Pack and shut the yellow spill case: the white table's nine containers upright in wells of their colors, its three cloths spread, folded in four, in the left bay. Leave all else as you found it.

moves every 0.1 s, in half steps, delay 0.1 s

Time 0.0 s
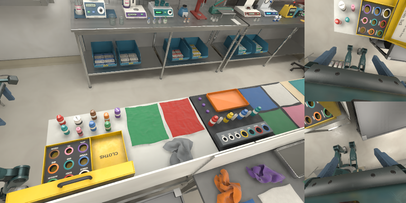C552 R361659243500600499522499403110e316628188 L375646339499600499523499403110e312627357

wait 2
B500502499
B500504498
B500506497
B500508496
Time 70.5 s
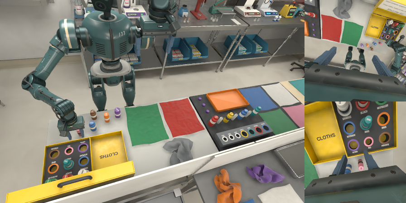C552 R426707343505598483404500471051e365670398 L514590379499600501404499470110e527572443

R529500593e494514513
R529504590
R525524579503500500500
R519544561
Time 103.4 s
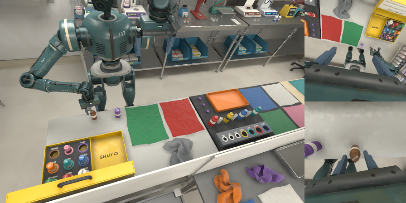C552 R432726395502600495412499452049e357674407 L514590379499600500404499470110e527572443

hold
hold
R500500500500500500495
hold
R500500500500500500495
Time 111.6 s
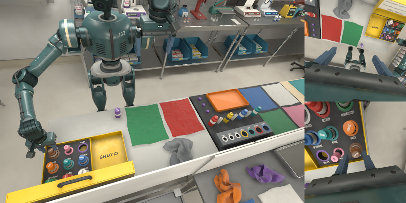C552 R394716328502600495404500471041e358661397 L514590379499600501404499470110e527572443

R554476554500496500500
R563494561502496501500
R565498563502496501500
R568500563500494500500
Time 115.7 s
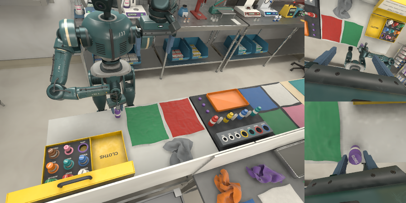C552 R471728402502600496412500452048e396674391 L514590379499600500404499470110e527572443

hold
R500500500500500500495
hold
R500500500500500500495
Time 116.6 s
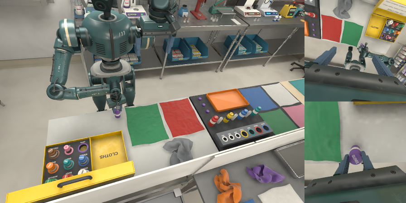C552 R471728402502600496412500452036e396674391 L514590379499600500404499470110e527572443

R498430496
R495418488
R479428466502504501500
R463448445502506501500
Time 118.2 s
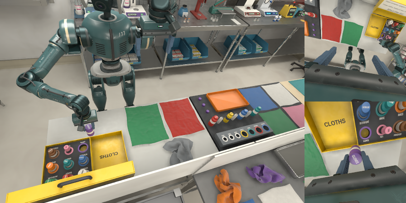C552 R438704352501600496405500467036e371656388 L514590379499600500404499470110e527572443

R461532441
R474558462e502512504
R487562484e502514504
R497546495
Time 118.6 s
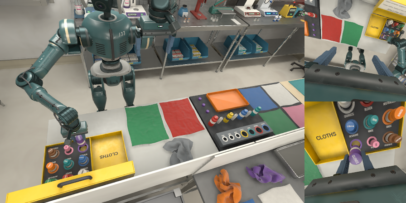C552 R429711339501600496404500472036e370656388 L514590379499600500404499470110e527572443

R503522500
R502506501
hold
hold
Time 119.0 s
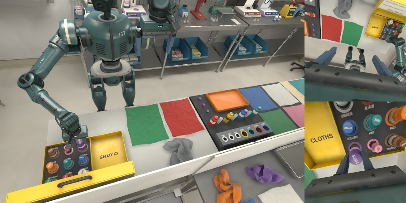C552 R429717339501600495404500472036e371658389 L514590379499600500404499470110e527572443

hold
R501500498
hold
R503504500
R503508500
R500512500
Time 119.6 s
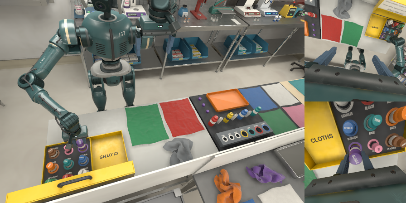C552 R429717338501600495404500472036e371658389 L514590379499600501404499470110e527572443

R498512499
R500512500
R500510500
R500510500
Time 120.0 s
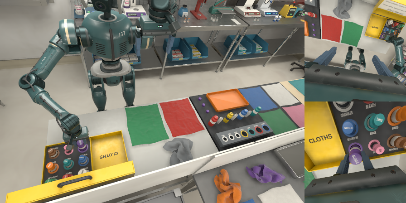C552 R429720338501600496404500471036e372659389 L514590379499600501404499470110e527572443

R500510500
R500512500
R500512500
R500512500
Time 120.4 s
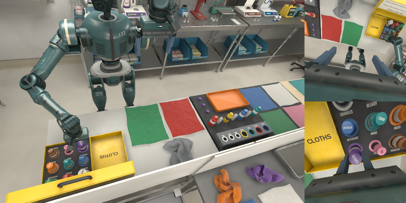C552 R429722338501600495404500472036e372660389 L514590379499600500404499470110e527572443

R500510500
R500510500
R500508500
R500508500
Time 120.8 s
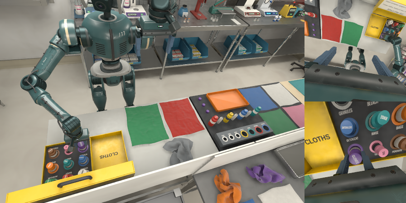C552 R429724338501600495404500472036e372661389 L514590379499600500404499470110e527572443

R500508500
R500500500
hold
hold
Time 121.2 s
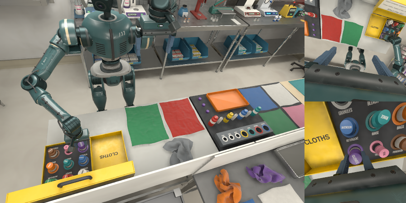C552 R429725338501600495404500472036e372661389 L514590379499600500404499470110e527572443

hold
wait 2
R500500500500500500516
hold
hold
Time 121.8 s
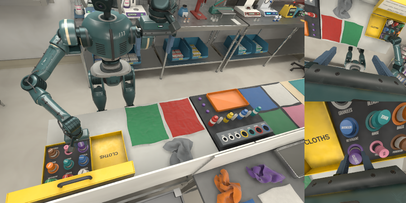C552 R429725338501600495404500472039e372661389 L514590379499600500404499470110e527572443

hold
hold
hold
R500482500
R500462500
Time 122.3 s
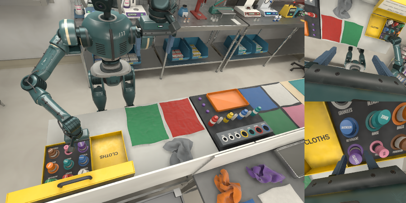C552 R429725338501600495404500472052e372661389 L514590379499600500404499470110e527572443

R501440498
R505430504500500500488
R520432514
R539444525
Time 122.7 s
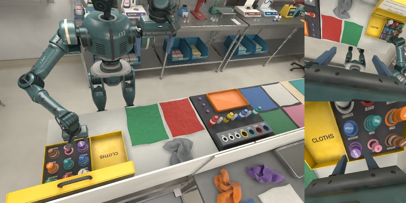C552 R430714339501600495404500472048e371657388 L514590379499600501404499470110e527572443

R555464534
R564482541
R566490546
R566492546e536500489
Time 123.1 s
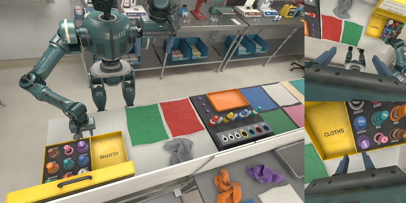C552 R439705344501600495404500472040e376656386 L514590379499600501404499470110e527572443

R568492544
R566492543498498499500
R552496534
R533498523
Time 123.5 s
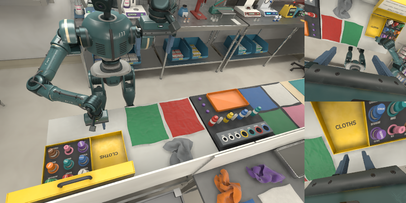C552 R453703354501600495404500471040e384657384 L514590379499600501404499470110e526572443

R515498510
hold
R500500500501500498500
hold
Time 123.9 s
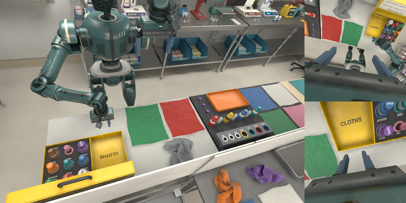C552 R460703358501600495404500471040e388657383 L514590379499600501404499470110e526572443

hold
B500503500
B500508500
B500515500
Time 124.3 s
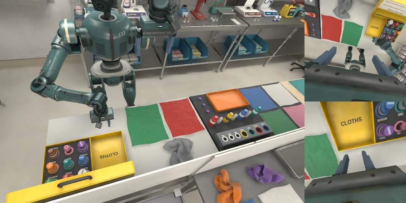C552 R460703358502600495404501471040e388658384 L514590379499600501404500470110e527572443

B500521500
B500525500
B500529500
B500532501
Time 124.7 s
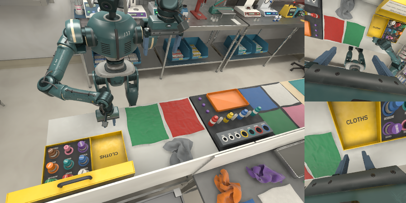C552 R468703361502600495404501471040e396658386 L522590381499600501404500470110e535572445

B500535501
B500536500
B500535500
B500534500
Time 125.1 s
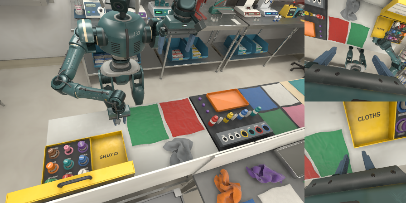C552 R482703365502600495404500471040e410658390 L537590386499600500405499470110e549572450

B500532500
B500529500
B500524501
B500520501
